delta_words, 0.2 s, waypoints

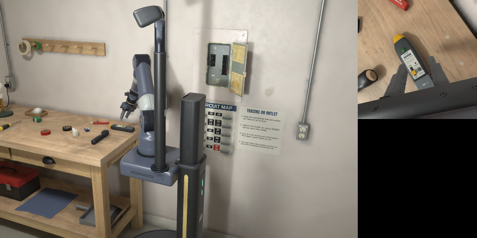R -366 713 2022, -41 89 19, 60 10 79, 41. Base. Camera 806, 1 34 94, 100 -2 0

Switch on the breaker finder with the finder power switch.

R right 2 down 7 near 3 tipaway 5 ccw 12 B500500500
